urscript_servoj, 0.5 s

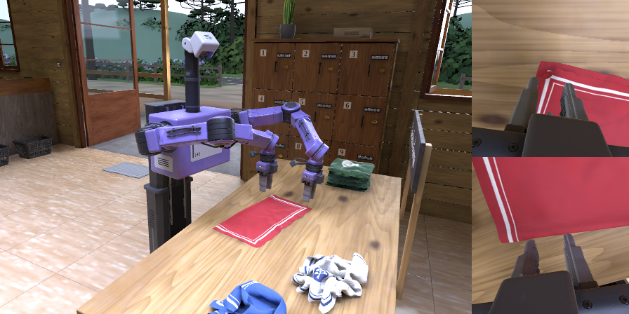R joints 105 -9 74 92 -50 -85 122, 334 152 873, 0 0 -100, -2 -100 0, 34. L joints 106 44 62 96 -49 -90 73, 511 209 858, -8 0 -100, -1 -100 0, 31. Torso joints 697. Base. Camera 1024 -1007 1414, -57 77 -29, 80 60 2
servoj([1.8326, -0.1656, 1.2981, 1.5978, -0.8708, -1.4919, 2.1361]) # right
rq_move(163) # right
servoj([1.8536, 0.7635, 1.0773, 1.6784, -0.8622, -1.5692, 1.2722]) # left
rq_move(171) # left
set_torso([0.697])
set_base([0.000, 0.000, 0.0000])

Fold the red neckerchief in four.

servoj([1.5878, -0.2778, 1.4125, 1.4038, -1.0124, -1.6977, 2.2221]) # right
rq_move(171) # right
servoj([1.8205, 0.7280, 1.0776, 1.6206, -0.8289, -1.5829, 1.2414]) # left
set_torso([0.696])
set_base([0.000, 0.000, -0.0003])
